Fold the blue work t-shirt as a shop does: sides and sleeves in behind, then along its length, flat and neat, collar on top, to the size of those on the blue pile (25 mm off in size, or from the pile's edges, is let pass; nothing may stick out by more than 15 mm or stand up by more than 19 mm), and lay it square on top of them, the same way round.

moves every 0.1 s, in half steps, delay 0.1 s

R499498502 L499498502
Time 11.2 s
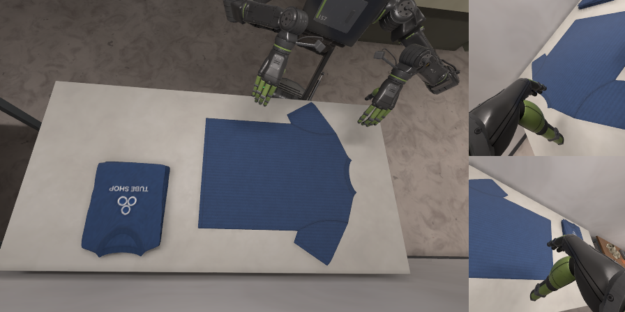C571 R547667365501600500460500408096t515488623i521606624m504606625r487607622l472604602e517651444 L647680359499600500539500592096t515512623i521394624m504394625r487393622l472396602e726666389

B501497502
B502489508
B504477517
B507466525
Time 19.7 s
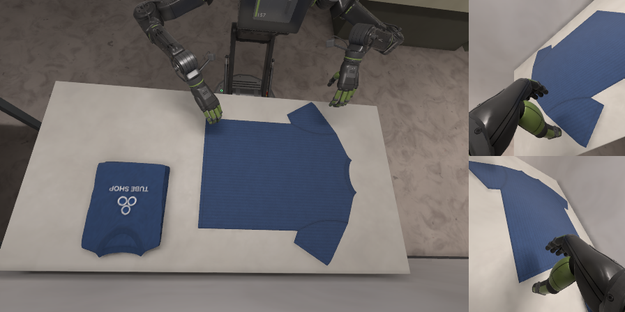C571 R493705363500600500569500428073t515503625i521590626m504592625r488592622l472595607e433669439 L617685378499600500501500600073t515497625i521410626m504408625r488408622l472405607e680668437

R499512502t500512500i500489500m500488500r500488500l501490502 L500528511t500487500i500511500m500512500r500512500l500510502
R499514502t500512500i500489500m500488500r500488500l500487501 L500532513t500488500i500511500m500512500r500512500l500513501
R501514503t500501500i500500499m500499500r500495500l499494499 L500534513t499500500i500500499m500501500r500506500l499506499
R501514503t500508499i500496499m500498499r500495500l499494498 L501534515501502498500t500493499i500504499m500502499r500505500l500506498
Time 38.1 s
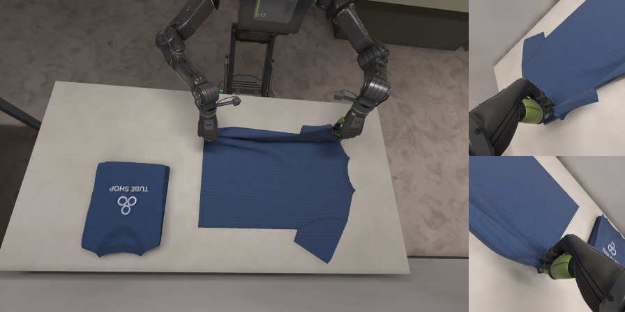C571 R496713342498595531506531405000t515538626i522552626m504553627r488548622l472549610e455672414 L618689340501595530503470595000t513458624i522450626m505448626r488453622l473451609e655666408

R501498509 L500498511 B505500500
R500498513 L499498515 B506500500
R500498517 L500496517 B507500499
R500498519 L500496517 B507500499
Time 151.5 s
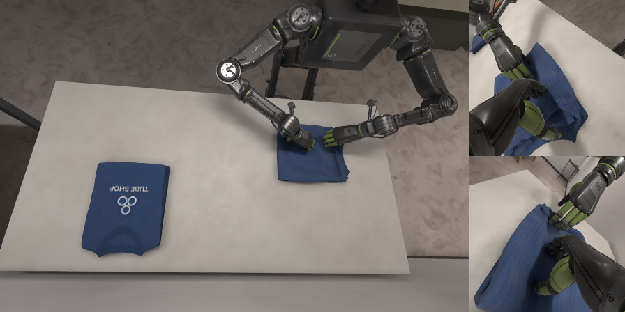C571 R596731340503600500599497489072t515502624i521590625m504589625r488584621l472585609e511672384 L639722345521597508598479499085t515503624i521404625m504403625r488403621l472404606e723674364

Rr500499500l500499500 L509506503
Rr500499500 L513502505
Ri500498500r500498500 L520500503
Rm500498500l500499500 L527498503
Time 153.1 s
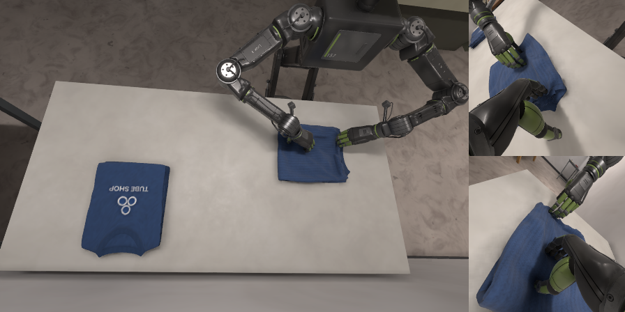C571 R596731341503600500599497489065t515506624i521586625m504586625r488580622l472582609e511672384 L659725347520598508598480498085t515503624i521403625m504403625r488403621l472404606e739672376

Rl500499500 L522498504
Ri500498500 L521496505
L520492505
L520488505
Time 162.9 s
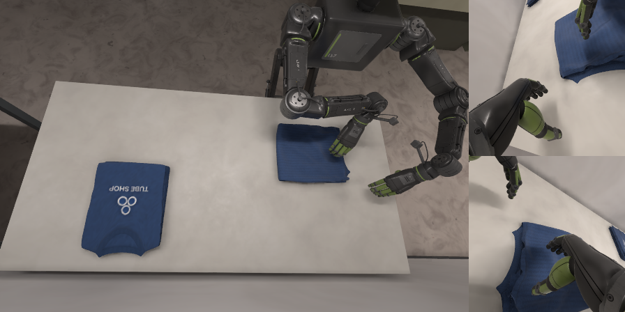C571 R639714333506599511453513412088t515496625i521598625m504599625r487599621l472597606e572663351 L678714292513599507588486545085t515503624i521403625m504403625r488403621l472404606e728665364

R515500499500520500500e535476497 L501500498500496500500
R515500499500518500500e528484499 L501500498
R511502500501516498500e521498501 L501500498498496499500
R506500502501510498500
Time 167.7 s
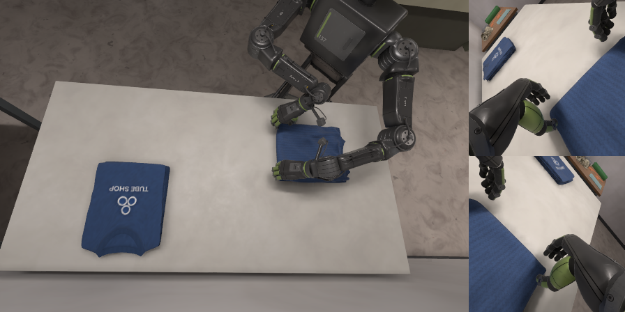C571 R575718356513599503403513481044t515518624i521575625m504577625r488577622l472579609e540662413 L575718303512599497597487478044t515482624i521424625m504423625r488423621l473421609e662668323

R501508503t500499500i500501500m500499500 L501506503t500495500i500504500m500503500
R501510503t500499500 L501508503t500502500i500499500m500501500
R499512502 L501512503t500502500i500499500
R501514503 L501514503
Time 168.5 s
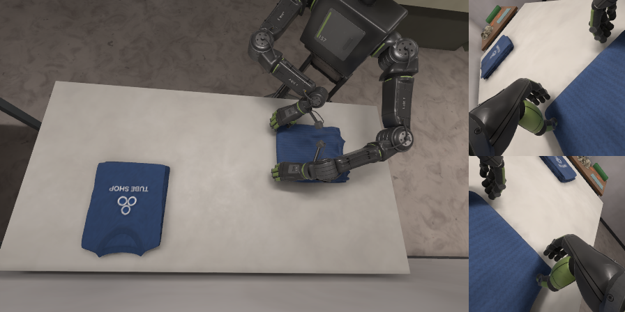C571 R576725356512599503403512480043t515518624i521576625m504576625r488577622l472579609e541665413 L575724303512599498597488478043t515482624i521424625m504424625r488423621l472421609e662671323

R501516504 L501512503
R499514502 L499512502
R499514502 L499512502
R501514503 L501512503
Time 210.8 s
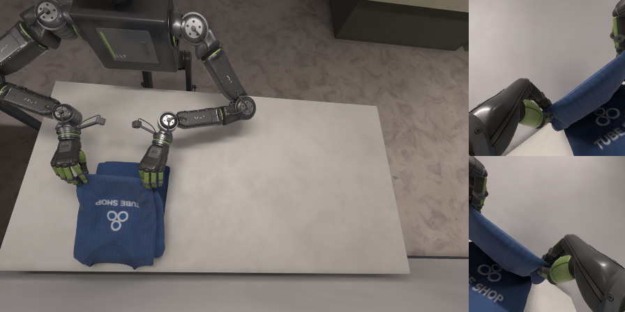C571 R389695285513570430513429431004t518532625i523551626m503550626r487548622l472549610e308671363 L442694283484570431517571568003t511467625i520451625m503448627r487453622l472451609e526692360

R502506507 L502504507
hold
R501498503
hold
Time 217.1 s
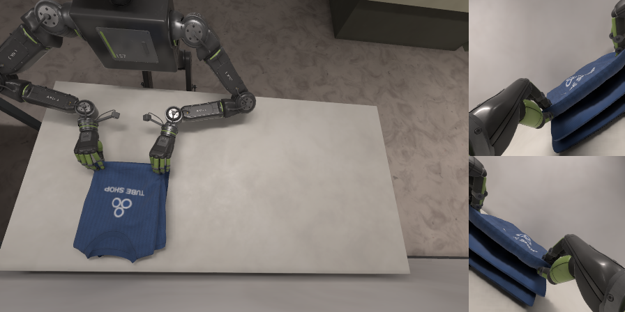C571 R389717302513570430513429431004t518532625i523551626m503550626r487548622l472549610e308682371 L443715301484570431516571568003t511467625i520451625m503449627r487453622l472451609e529702375

R500502511 L500504511
R500504511 L500504511
R500506511 L500504511
R500506513 L500504513
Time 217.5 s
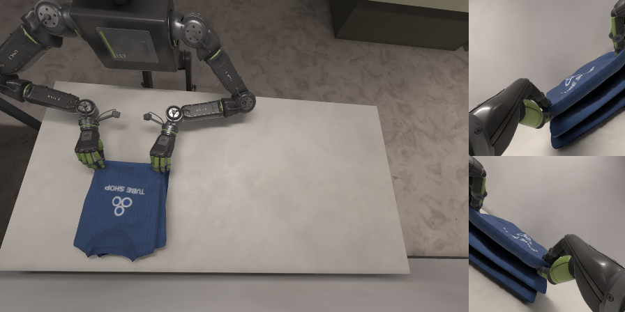C571 R389719304513570430513429431004t518532625i523551626m503550626r487548622l472549610e308683372 L443717303484570431516571568003t511468625i520451625m503449627r487453622l472451609e529703376

R502504513 L500504513
R500504513 L500504511
R500504511 L500504511
R501502509 L501502509
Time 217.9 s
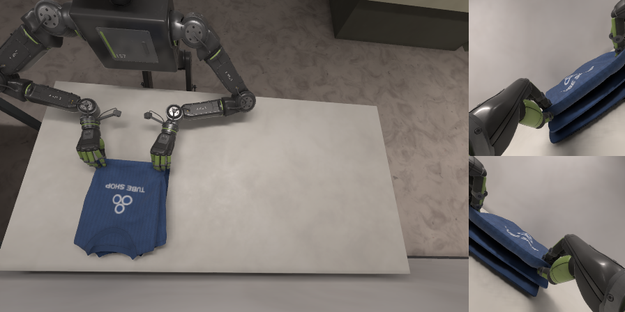C571 R389720306513570430513429431004t518532625i523551626m503550626r487547622l472549610e308684373 L443718305484570431516571568003t511468625i520451625m503449627r487453622l472451609e529704378

hold
hold
R501500503
hold
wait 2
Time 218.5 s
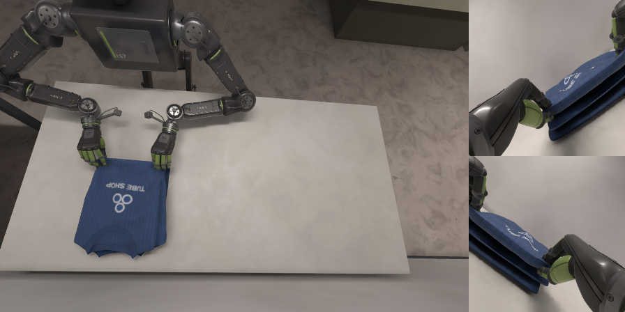C571 R389721307513570430513429431004t518532625i523551626m503550626r487547622l472549610e308684373 L443718305484570431516571568003t511468625i520451625m503449627r487453622l472451609e529704378

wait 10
R501496503 L501498504
Rt499521493i497491496m501499498r499506502l499505501e498494495 L501496504t506480493i500508497m501504497r499494501l499494501
R501494504t497499499i499512502m500514501r498522503l498516503 Lt504502499i501486502m500483501r499483502l496479503
Rt497477500i500533501m500533501r498536501l499537500 L501494503t504524500i500468501m500467499r499466502l499465501
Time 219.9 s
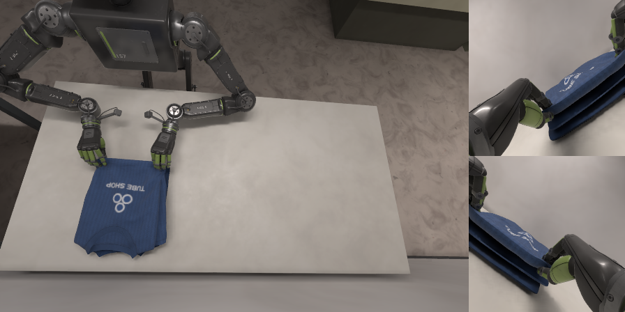C571 R389720307513570430513429431007t517532625i521553626m504554626r486556624l471555611e308683373 L443718306483570431516571569006t513466624i522447626m504444627r487446623l470443611e529704378

R499494504t498471499i499533500m500535500r501530499l501534498 L501494504t502530500i499467500m500466498r500469500l501469499
R499494504t499475499i499525497m501523498r502516498 L501494504t501525499i499478498r502481498
R501494503i499513497m501510498r502510498l502510497 L501496503t500513499i500487498r501491498l503490497
R501494503t500497500i500506499l501504499 L501494503t500504500i500494499r501493498
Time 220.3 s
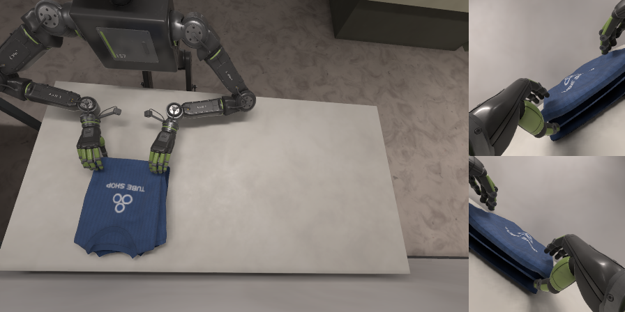C571 R389719308513570430513429431069t515503624i521587626m504588625r487586622l472589609e307683373 L443717306483570431516571569068t515496624i521414626m504411625r488415623l471413610e530704378

R501492504502500501500t500501500 L501492504t500500501r500495499
R500492506 L500492506503500499500t500499500
R500492506502500501500 L500492506
R502494507503500499500 L500494506503500499500
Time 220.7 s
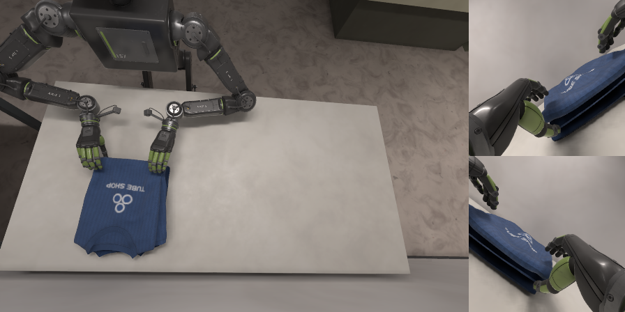C571 R389718309513571431513430430070t515504624i521590626m504589625r487590622l472591608e307682373 L443716307484571432517570569070t515496624i521411625m504410625r488411622l473408608e530704378

R502492507503500499500 L501494509503500499500
R501492509504500501500 L501492509
R501492509 L501492509502500501500
R502492507502500501500 L500492506504500499500
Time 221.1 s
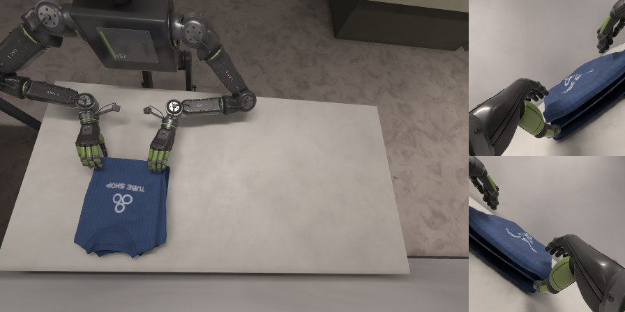C571 R389717310513573433514432428070t515504624i521590626m504589625r487590622l472591608e307682373 L443715309484573433517569571070t515496624i521411625m504410625r488411622l473408608e530703377

R501490504504500501500 L501490504504500499500e502490488
R499488504508500503500 L501488503507500498500
R497482501510500501500 L502484501510500497500
R496478499512500502500 L503476499511500498500
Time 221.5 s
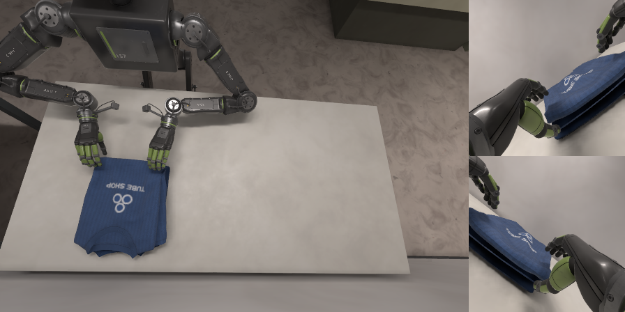C571 R389715311512576437514436425070t515504624i521590626m504589625r487590622l472591608e306679373 L443713309485576437518565574070t515496624i521411625m504410625r488411622l473408608e530701374

R496474501514500503500 L503472499513500498500
R496468501514500503500 L504470499514500496500
R496466499514500503500 L505468498514500496500
R495466496514500503500 L505466498513500498500
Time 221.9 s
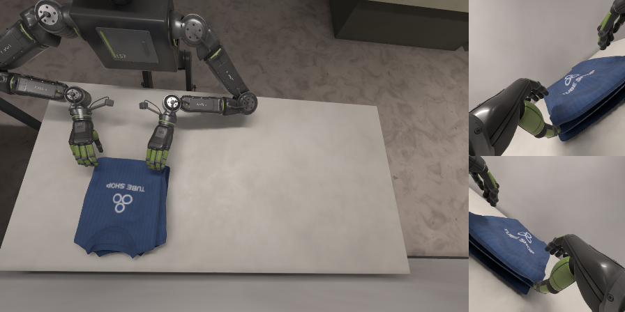C571 R388709310510583445515444418070t515504624i521590626m504589625r487590622l472591608e304674371 L444707309487583446519556581070t515496624i521411625m504410625r488411622l473408608e530698369

R497468497512500502500 L505468498513500498500
R498470495511500504500 L506470496514500496500
R499470491511500504500e497468484 L507472492511500498500
R498472487512500502500 L507472487511500498500
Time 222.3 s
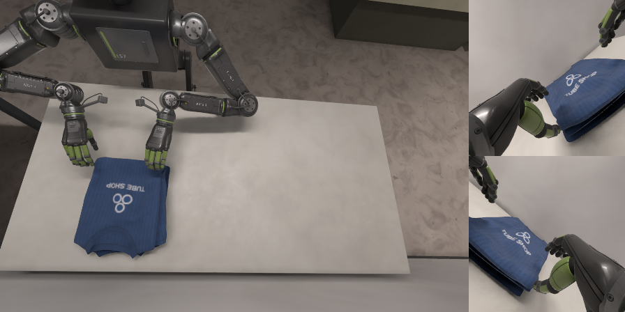C571 R387703309509588453516453413070t515504624i521590626m504590625r487590622l472591608e304668369 L445701308489588454520547586070t515496624i521411625m504410625r488411622l473408608e529693363

R496474482512500502500 L509472480511500498500
R494474475509500503500 L507472475510500497500
R494474470509500503500 L506474472510500497500
R494474470510500501500 L506476470509500499500e495472477
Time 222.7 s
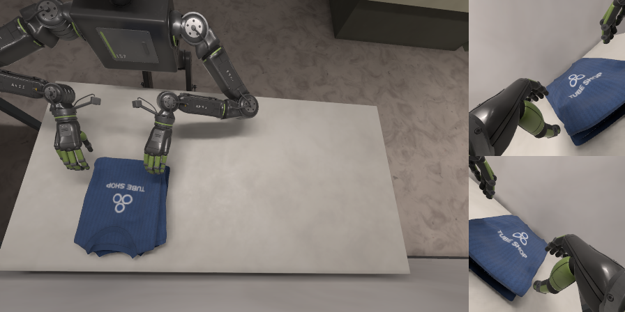C571 R386698304507592461517461410070t515504624i521590626m504590625r487590622l472591608e305662366 L447696302491592462522539589070t515496624i521411625m504410625r488411622l473408608e528688358

R492474468510500501500 L508478467509500499500
R492476468508500503500 L508476465509500499500
R494478468508500503500 L506478466509500499500
R495478466508500501500 L507480468507500498500
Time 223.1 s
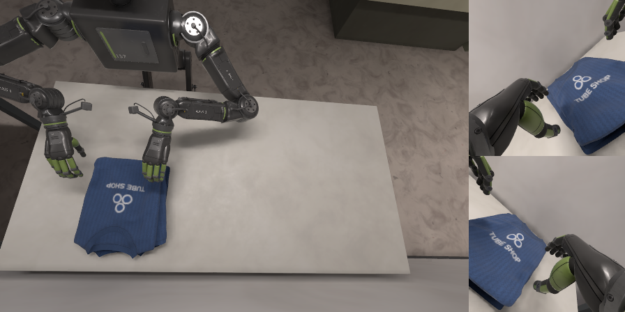C571 R384693297506595468517468407070t515504624i521590626m504590625r487590622l472591608e306659363 L448691295492595469522532592070t515496624i521411625m504410625r488411622l473408608e526683353

R492478468506500500500 L507480468507500498500
R494482470506500502500 L507482468507500498500
R495484473506500502500 L506484472505500498500
R496484475504500501500 L504484476504500499500
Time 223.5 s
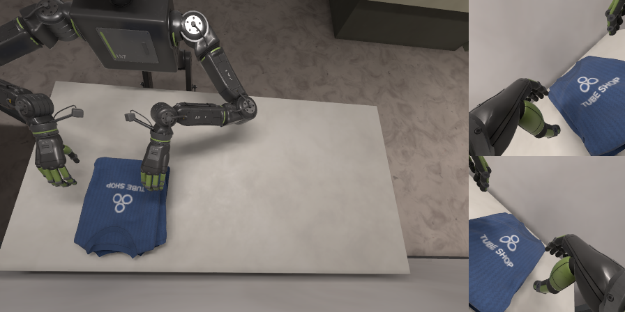C571 R382690290505596474518473405070t515504624i521590626m504590625r487590622l472591608e308656360 L449688288494596474523527594070t515496624i521411625m504410625r488411622l473408608e524679350

R498488487502500501500 L503490486
R501496498
hold
hold
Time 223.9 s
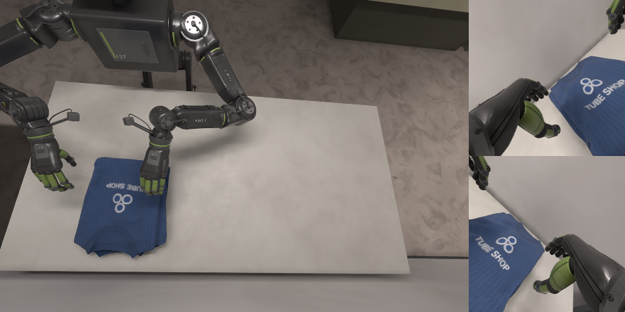C571 R382689288505597474518474405070t515504624i521590626m504590625r487590622l472591608e308655360 L449687286494597475523526594070t515496624i521411625m504410625r488411622l473408608e523678349

hold
hold
L502500501
hold
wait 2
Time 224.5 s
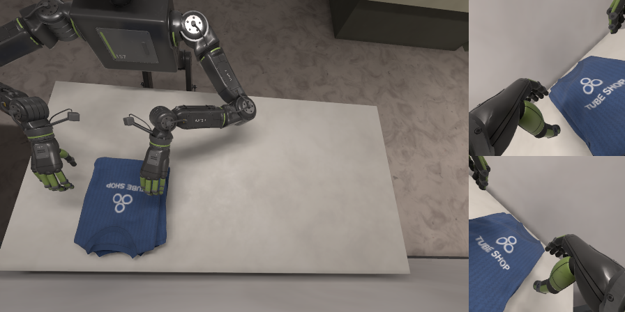C571 R382689288505597474518474405070t515504624i521590626m504590625r487590622l472591608e308655360 L449687286494597475523526594070t515496624i521411625m504410625r488411622l473408608e524678349

R504506489502498501500t500490500i500510500m500510500r500510500l500508496 L497506490503500499500t500510500i500490500m500491500r500490500l500492497
R509514474504496501500 L493514476503502499500
R512520466504496501500e521500476 L490520467504504499500m500493500
R513520464504496501500i500501500 L489522464504506499500
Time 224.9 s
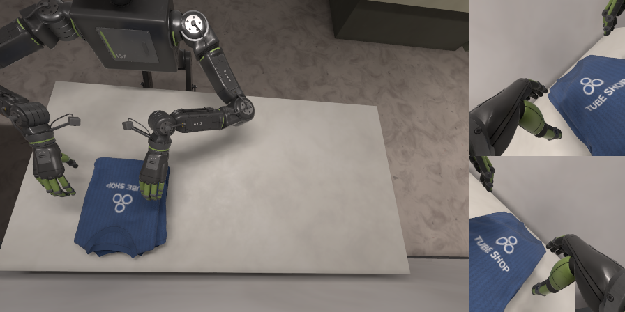C571 R384692283505597477520476405089t515495624i521600626m504599625r487600622l473596607e311656356 L448690281494597477524523594089t515505624i521401625m504402625r488401622l473403606e521679347

R513520462506494502500 L489522464505506498500r500499500
R514522460506494502500 L487522464505506498500
R515524459506494502500 L488526462507506498500e476494485
R515526459506492502500 L486526461507506498500
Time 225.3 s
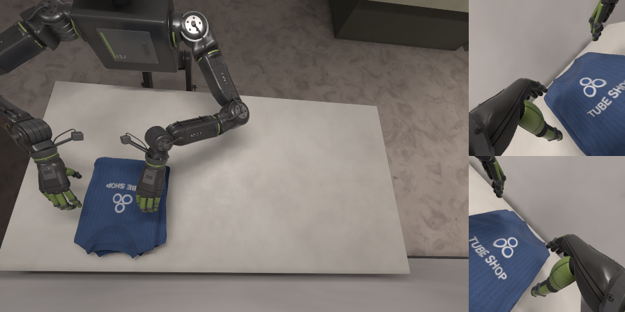C571 R386697274504598482525482405090t515494624i521599626m504599625r487600622l473596606e316657351 L445696272495598483529518594090t515506624i521401625m504401625r488400622l473402606e516679344

R514526460506492502500 L489524460505506498500
R513528462508492503500 L487528464507506498500
R513524462508492503500 L489526464507506498500
R512524466508492503500 L490526467507508498500
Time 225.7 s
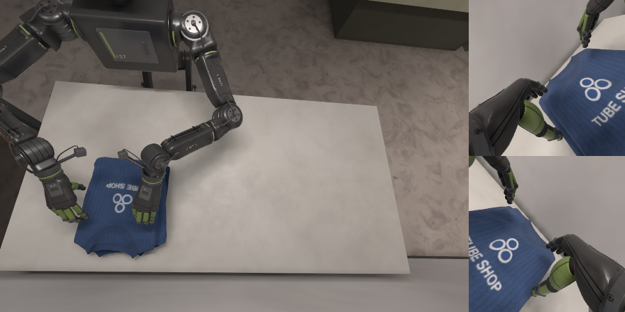C571 R389704265504599489531488406090t515494624i521599626m504599625r487600622l473596606e324659345 L442702264496599489534512593090t515506624i521401625m504401625r488400622l473402606e509678341

R511524470506494502500 L491524471507508498500
R510524472506494502500 L490524473505506498500
R511522474504494501500 L490524475504504499500
R511522474503494503500 L492524476504504499500
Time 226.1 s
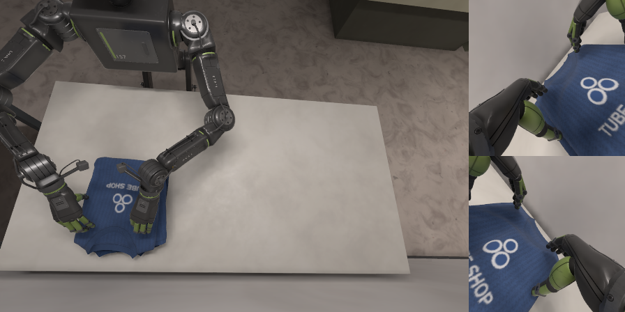C571 R391710258503600494536493407090t515494624i521599626m504599625r487600622l473596606e331660341 L440708257497600494539507592090t515506624i521401625m504401625r488400622l473402606e502677338

R508522477503496503500 L493520478503506497500
R507520481504496501500 L493518483503506497500
R504516489504496501500 L495518490504504499500
R504514495504496501500 L498518495503504499500
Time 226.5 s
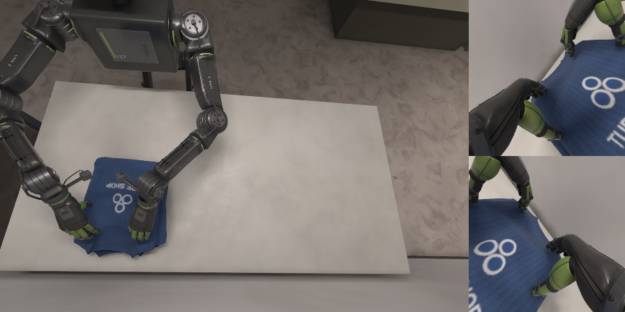C571 R393715253501600497540497408090t515494624i521599626m504599625r487600622l473596606e337662338 L439713253499600498542503591090t515506624i521401625m504401625r488400622l473402606e496676336

R503516499 L500516500
R502516501 L501516503
R501514503 L501514503500500500500
R501512503 L501512503
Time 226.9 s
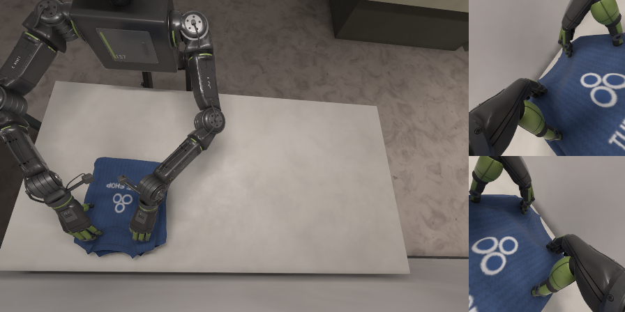C571 R393719253501600498541498409090t515494624i521599626m504599625r487600622l473596606e338664337 L438717252499600498544502590090t515506624i521401625m504401625r488400622l473402606e495678336

R501510503 L501512503
R501508503 L501510503
R499508502e505500498 L501508503
R499508502 L501508503
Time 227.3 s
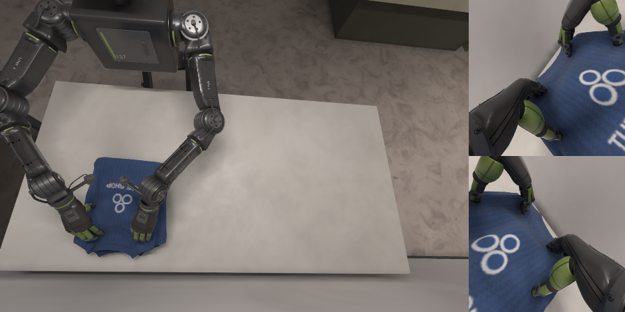C571 R393721253501600498541498409090t514494624i521599626m504599625r487600622l473596606e339665337 L438719252499600498544502590090t515506624i521401625m504401625r488400622l473402606e495679337

hold
R501504503 Lm500499500
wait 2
Rt501501500 Lt501499501
hold
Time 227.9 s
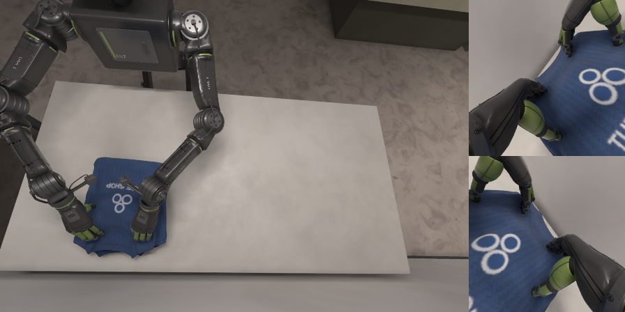C571 R393721253501600498540498409090t514494624i521599626m504599625r487600622l473596606e339665337 L438720252499600498544502590090t515506624i521401625m504401625r488400622l473402606e494679337

hold
Rt502501501m499500500 Lm501499500
Lt501500500
Li500501500m500501500r500506500l500503502
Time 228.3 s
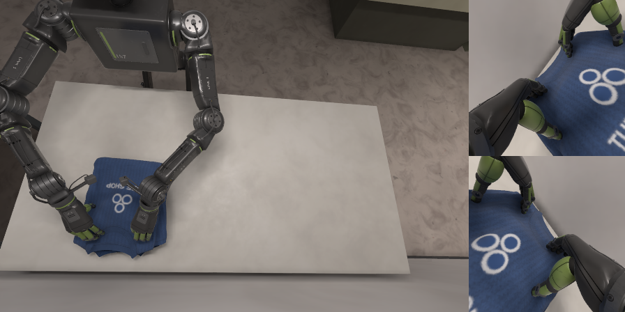C571 R393721253501600498540498409090t515494625i521599626m504599625r487600622l473596606e339665337 L438720252499600498544502590090t515505625i521401625m504401625r488400622l473402606e494679337

Lt500495501i500504501m500502500
Lt500493501i500504501m500503500
Lt500494501r500502500
Rt501501500m500499500r500494500l500499500 Lt500496501
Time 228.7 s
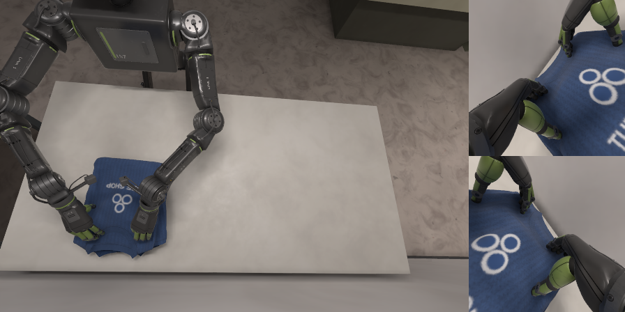C571 R393721253501600499541498409090t515494625i521599626m503599625r487600622l473596606e339665337 L438720252499600498544502590086t514504625i521404626m504403625r488406622l473405607e494679337

Rt501506501i500497500m501498500 Lt501497500r500502500l500501501
Rt500507501m501498500 Lt501498500i500499499
Rm500498500r500498500 Lt501499500m499500500
Rt501505501r500498500l499502499
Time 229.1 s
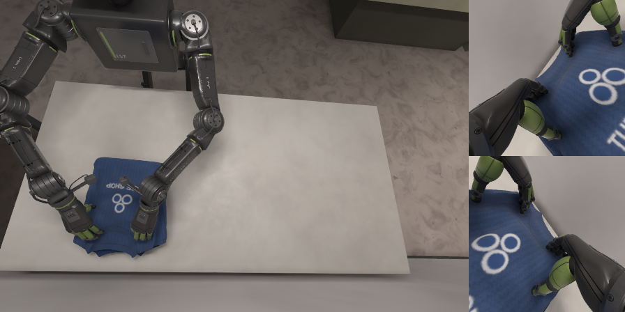C571 R393721253501600499540498409086t514496625i521596626m504597625r487594622l474592608e339665337 L438720252499600498544502590087t514505624i521404625m504403625r488407622l473408608e494679337

Rt501503500 Lm500501500r500502500l499500500
Rt501502500
Rr500499500l499503499 Lr500501500
Rl499503499 Lt500499500
Rt501502501r500498500 Ll500498499
hold
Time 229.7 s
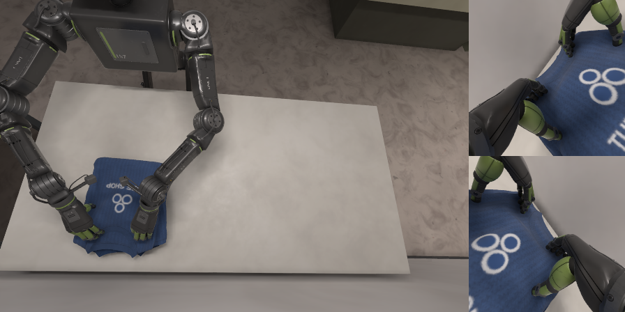C571 R393722253501600499540498409087t514495625i521596626m504597625r488592621l473592608e339665337 L438720252499600498544502590087t514506624i521404625m504403625r488408622l473410609e494679337

Rt501502500i500501500r500499500
R499502504 L499504502r500501500
R497502503 L497504503
R495502502 L495502502
R493502502m500499500 L492504504
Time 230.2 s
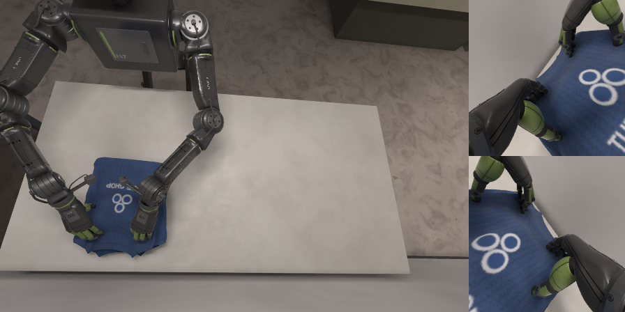C571 R392721253501600499541498409087t516495624i521597626m504597625r488592621l473592608e339665337 L438720252500600498544502590088t513507624i521404625m504404625r488409622l473411609e494679337

R490502503i500499500r500499500l500501500 L492504504
R489502502 L490502503
R489502502 L489502502
R489502502t498501500m500499500l500499500 L489502502i500501500
